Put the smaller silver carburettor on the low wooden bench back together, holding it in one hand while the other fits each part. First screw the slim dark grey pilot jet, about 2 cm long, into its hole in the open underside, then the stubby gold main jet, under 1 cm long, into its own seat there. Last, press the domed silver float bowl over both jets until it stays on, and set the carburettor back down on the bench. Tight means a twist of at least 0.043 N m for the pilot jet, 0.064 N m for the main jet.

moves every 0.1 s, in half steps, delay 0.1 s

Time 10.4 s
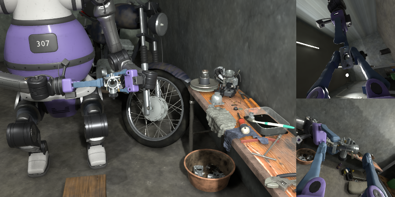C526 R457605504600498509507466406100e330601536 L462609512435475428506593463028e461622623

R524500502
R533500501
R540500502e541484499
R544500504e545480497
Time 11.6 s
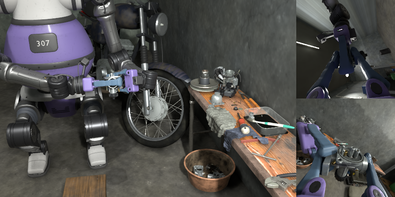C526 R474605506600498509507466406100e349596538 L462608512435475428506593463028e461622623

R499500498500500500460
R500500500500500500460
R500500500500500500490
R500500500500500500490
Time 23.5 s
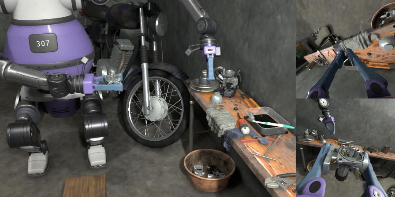C526 R474605505600501509509499400084e348593535 L558619539503589454516545588003e526533628

L447474473503576466500
L445476474502576464500
L446476476501576467500
L448474475501576467500
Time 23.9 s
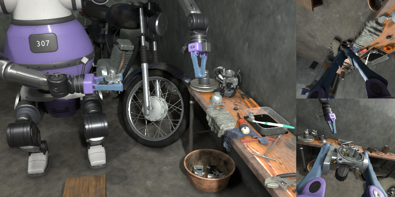C526 R474605505600501509509499400084e348593535 L546614533501589455572531562003e526531628

L446476476500576465500
L446474476500576465500
L445474474501576467500
L447476473501578467500
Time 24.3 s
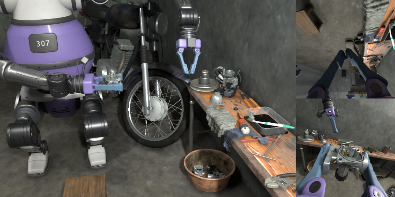C526 R474605505600501509509499400084e348593535 L535608527499590456599506510003e526534628

L448476475499578466500
L446474476497578467500
L445474474499576466500
L445474474499576466500e498564469
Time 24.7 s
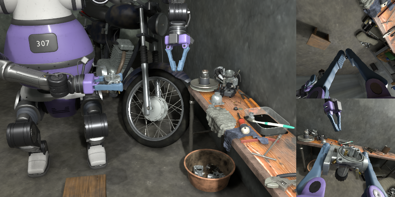C526 R474605505600501509509499400084e348593535 L524603522496590457590484458003e527543626

L446476476498578469500e496554465
L446476476498578469500e495546459
L445476474497578467500
L447474473497578467500
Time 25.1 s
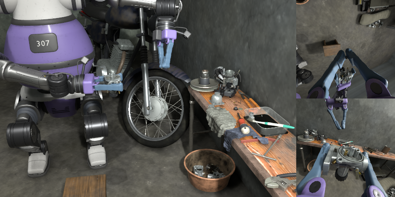C526 R474605505600501509509499400084e348593535 L512597517495591459544466417003e526556618

L446474476495578468500
L446474476496578470500
L446476476496578470500
L447476473495578468500
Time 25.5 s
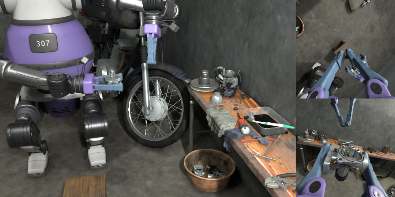C526 R474605505600501509509499400084e348593535 L499591510493592461473460412003e524563607

R500500500 L448474475493578469500
L446474476494578471500
L446476476494578471500
L446480476494572474500
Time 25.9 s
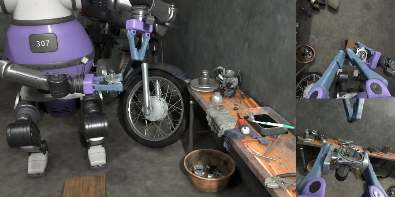C526 R474605505600501509509499400084e348593535 L487585504491592462420471447003e521566595

L446486478496562477500
L445498481496546481500
L445508486496530489500
L450516490498514497500
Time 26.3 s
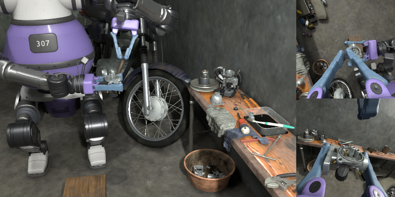C526 R474605505600501509509499400084e348593535 L476583500491593463403484484003e517566584

L458518492500504500500
L475512496
hold
L500500500
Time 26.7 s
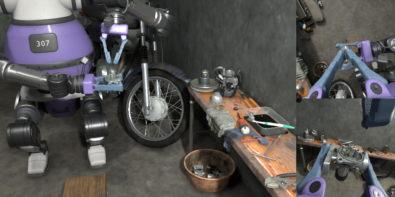C526 R474605505600501509509499400084e348593535 L467586498490592463401486491003e513569579

hold
L500500500
L495504499
L489506497
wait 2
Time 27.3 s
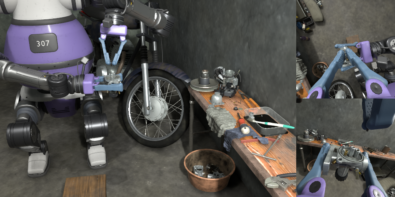C526 R474605505600501509509499400084e348593535 L466587498490592463402485490003e513569578

L498500501
hold
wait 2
L500506500
L500512500
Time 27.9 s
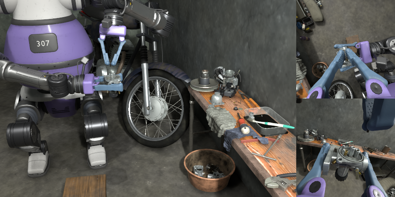C526 R474605505600501509509499400084e348593535 L466587498490592463402485490003e513570578

L503520501
L503526501
L503526501
L503522501
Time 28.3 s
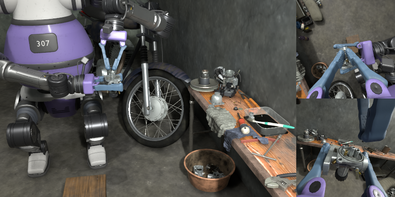C526 R474605505600501509509499400084e348593535 L466591498490592463402485490003e513571580

L500516500
L500508500
hold
L500500500
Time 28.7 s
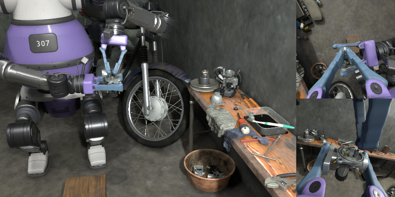C526 R474605505600501509509499400084e348593535 L466595498490592463402485490003e513572581

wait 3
L500502500
hold
L501504502
L501506502
L500506500
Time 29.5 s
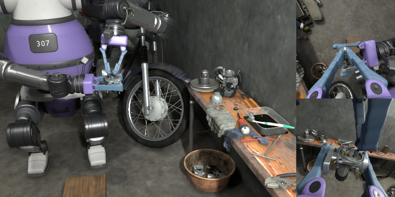C526 R474605505600501509509499400084e348593535 L466596498490592463402485490003e513572581

L498506501
L498506501
L500504500
L500504500
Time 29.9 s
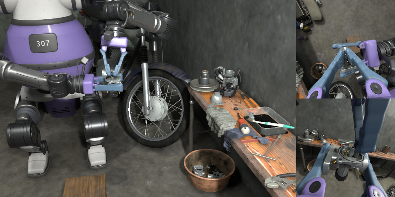C526 R474606505600501509509499400084e348593535 L466597498490592463402485490003e513573582

L500504500
R502496499500500500500
hold
hold
R501498502 L500500500
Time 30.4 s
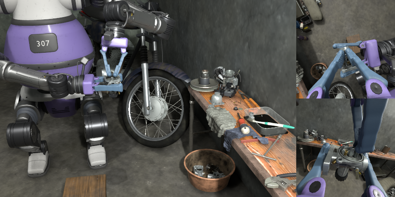C526 R474605505600500508508500400084e348593535 L467597498490592463402485490003e513573582

hold
hold
hold
L500500500
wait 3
L500500500500500500505
L500500500500500500503
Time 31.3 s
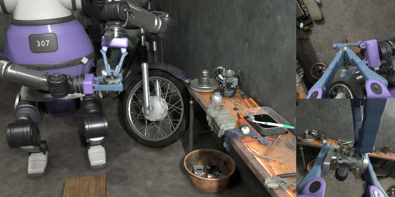C526 R474605505600500509509499400084e348593535 L467597498490592463402485490003e513573582

hold
hold
hold
hold
L498496501500498500500
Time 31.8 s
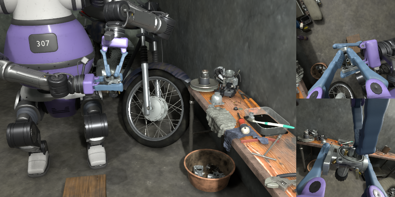C526 R474605505600501509509499400084e348593535 L467597498490592463402485490008e513573582

L497492499504492502500
L498490501511474507500
L499490503518456510500
L499492503527432514500
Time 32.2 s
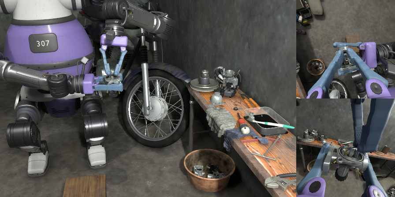C526 R474605505600500509509499400084e348593535 L467596498491594467405483476008e512573580

L499496505532414516500e477492458
L499500505533404513500e491462461
L500500504533398509492e500440465
R500498500 L502498503528396504500e503440473
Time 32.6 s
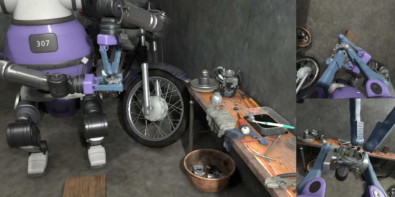C526 R474605505600501509509499400084e348593535 L466595499496599487443487419008e509569571

L500498504520394502500e500454479
L500498504513392502500e498476489
L501500502507392500500e502480496
L500500500503392501500
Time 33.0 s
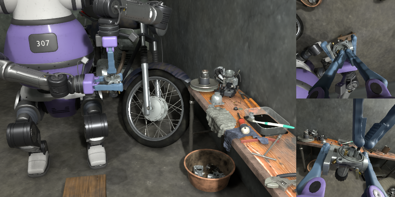C526 R474605505600501509509499400084e348593535 L466595500499600499521499402000e509559566

L500500500501390502500e500500500
L500500500501392502500
L500500500500392500500
L500500500500390500500
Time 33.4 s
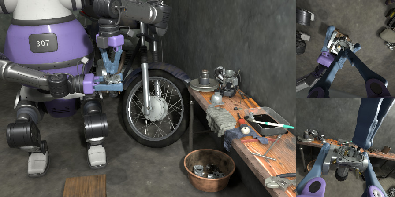C526 R474605505600501509509499400084e348593535 L467595500499600499587501450000e509558566

L500500500501390502500e501502502
L500500500501392502500e505484501
L500498500500392500500
L500498500500390500500e500500500
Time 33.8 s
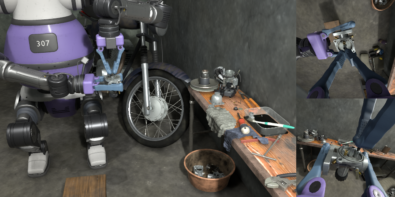C526 R474605505600501509509499400084e348593535 L467595500499600499595501531000e509558566

L500502500501390502500
L500502500501392502500
L498502501501392502500
L500500500500392500500e502490499
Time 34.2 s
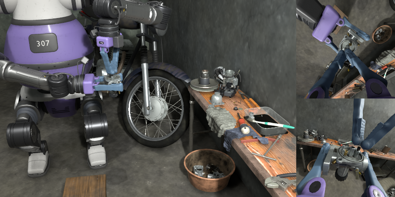C526 R474605505600501509509499400084e348593535 L466595500499600499541501591000e508559566

L500500500500392500500e503482498
L500500500501402502500
L500502500501416502500
L500502500500440500500
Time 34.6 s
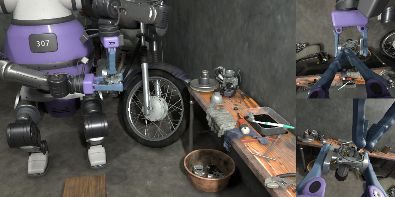C526 R474605505600501509509499400084e348593535 L466595500500600499465501594000e509558566

L498500501500464500500
L500500500500484500500
L500500500500496500500
hold
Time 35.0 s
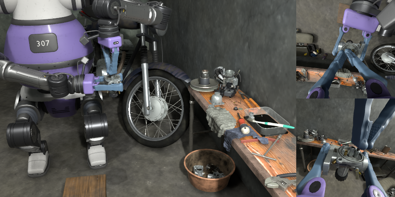C526 R474605505600501509509499400084e348593535 L466595500500600499444501583000e508560566

hold
L500510500500550500500e504494502
L500518500500600500500e504494502
L500514500499614498500e505494504
L503510501499616498500e505494504
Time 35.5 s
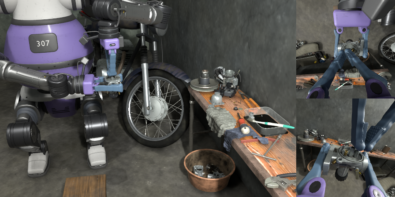C526 R474606505600501509509500400084e348593535 L466597500499600499478501597000e509559566

L503508501499618498500e504494502
L503508501499618498500e504494502
L503508501499616498500e504492502
L503508501499618498500
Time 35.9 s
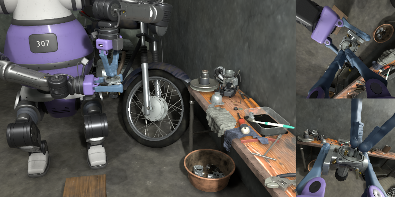C526 R474606505600501509509500400084e348593535 L466597500499600498562502578000e509557567

L502508499499618498500
L502508499499618498500
L502508499499618498500
L502506499499616498500
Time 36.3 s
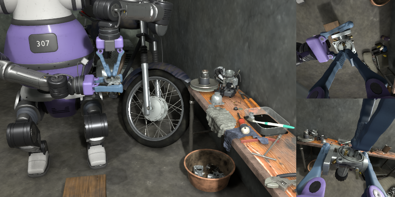C526 R474606505600501508508500400084e348593535 L466597500499600498600501500000e510556567

L502508499499616498500e502488499
L500508500499618498500
L500506500499618498500
L500506500499618498500
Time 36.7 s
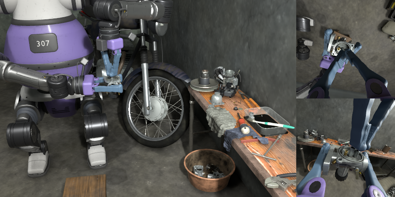C526 R474606505600500508508500400084e348593535 L466597500499600499563500422000e510553567

L500508500499618498500
L500508500500616500500
L500508500502616499500e498494497
L500506500499618498500e503490501
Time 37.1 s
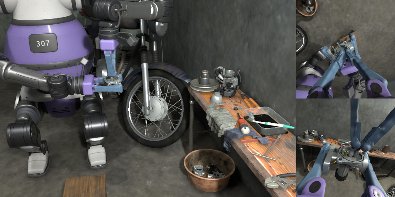C526 R474606505600500508508500400084e348594535 L466597500499600499489499401000e510553567

L498508501499618498500
L500506500500614500500
L500496500500596500500
L501488502499562498500
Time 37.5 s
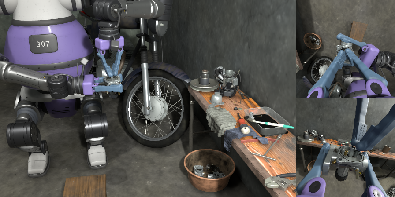C526 R474606505600500508508500400084e348594535 L466597500499600500411499455000e510551567

L498490501500490500500
L500494500501422502500e500496500
L500500500501394502500
L500500500500388500500
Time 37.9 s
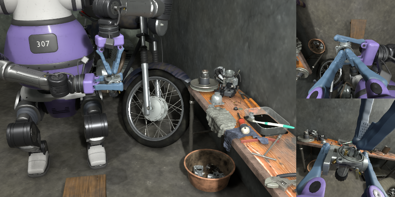C526 R474605505600501509509499400084e348593535 L466595500499600500412499453000e510551567

L500500500502388499500
L500498500501388502500
L498500501501388502500e501502502
L500500500500388500500
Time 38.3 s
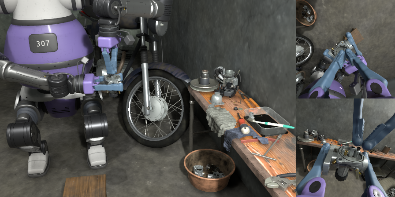C526 R474605505600501509509499400084e348593535 L466595500499600500478499402000e510552567

L500498500502386499500
L500500500501388502500
L500500500501388502500e501500502
L500500500501388502500
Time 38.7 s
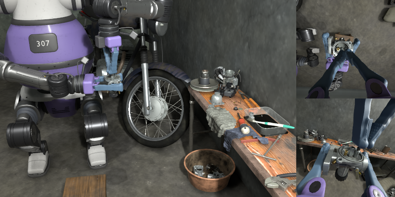C526 R474605505600501509509499400084e348593535 L466595500499600499560500420000e510553567

L500500500500388500500
L500502500502388499500
L500500500501388502500
L500500500501388502500e500502500
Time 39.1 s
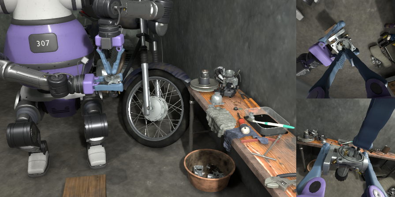C526 R474605505600501509509499400084e348593535 L466595500499600499600501494000e510554567

L500500500501388502500
L498498501500388500500
L498500501500388500500
L500500500501388502500e500502500
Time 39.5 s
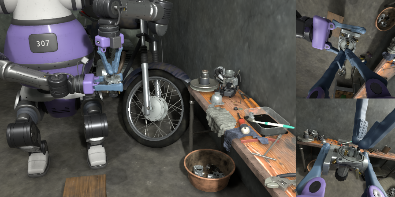C526 R474605505600501509509499400084e348593535 L466595500500600499570501572000e510555567

L502500499501388502500
L502500499501386502500
L500502500501388502500
L501502502502396499500
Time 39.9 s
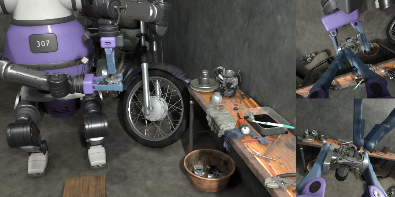C526 R474605505600501509509499400084e348593535 L466595500500600499491501600000e509557566

L500502500500436500500
L500500500500478500500
hold
L498500501500500500500
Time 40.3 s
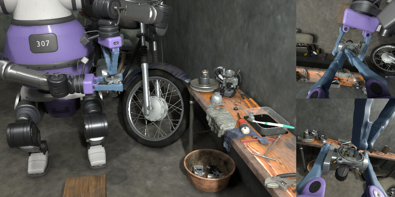C526 R474605505600501509509499400084e348593535 L467596500500600499444501583000e509558566

hold
L500502500500508500500
L500510500500550500500e504492502
L500518500500594500500
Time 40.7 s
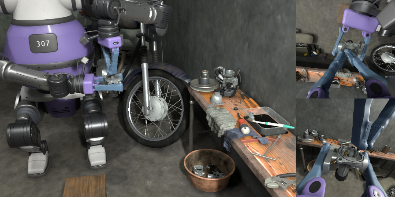C526 R474605505600501509509499400084e348593535 L466596500500600499446501584000e509558566

L500514500499614498500
L503510501499616498500
L503506501500616500500
L502508499500616500500
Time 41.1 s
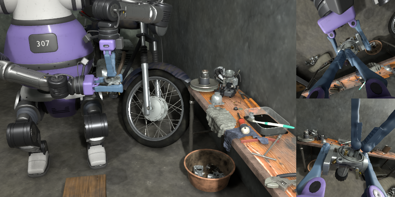C526 R474606505600501509509500400084e348593535 L466597500500600499522501598000e509557567

L502508499499618498500e504490502
L502508499499618498500e503490501
L502508499499616498500e505492504
L500508500499616498500
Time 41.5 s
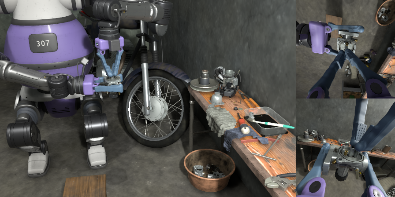C526 R474606505600501509509500400084e348593535 L466597500499600499590501543000e510555567

L500506500499618498500
L500508500500618500500
L502508499500616500500
L502508499499616498500
